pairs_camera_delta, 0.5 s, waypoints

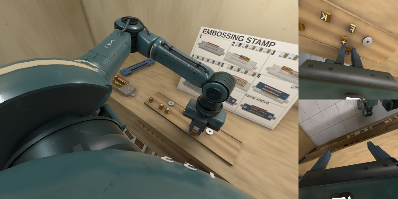R 438 300 -26, 0 68 73, -65 -55 52, 110. L 172 112 458, 0 69 73, 84 40 -38, 19. Base. Head 49 47. Camera 443, 0 -68 -73

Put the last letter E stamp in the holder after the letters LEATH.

L: position x=+0 y=+0 z=+0 grip=-19 | base forward=+0 left=+0 turn_left=+0.0
